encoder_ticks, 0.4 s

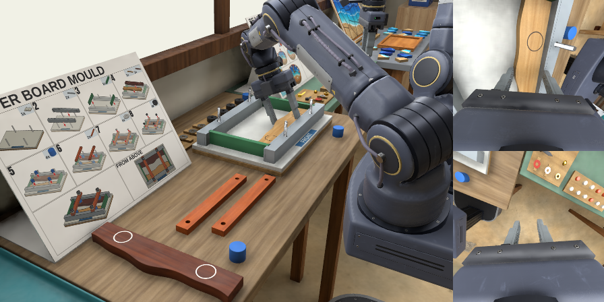R joints 32 1 -8 100 -16 67 -64, 301 -485 192, 0 0 -100, 48 -88 0, 36. L joints -32 73 12 54 -10 86 -43, 424 -154 60, -42 0 -91, -91 -1 42, 62. Torso joints 450. Base. Camera 5 892 515, 45 -77 -45, -86 -50 0
2409,2055,1956,3186,1862,2812,1321,36,1683,2876,2181,2662,1934,3024,1561,62,450,0,0,2048

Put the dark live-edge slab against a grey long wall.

2408,2054,1956,3186,1861,2812,1322,36,1707,2788,2161,2710,1935,3047,1598,65,450,0,0,2048
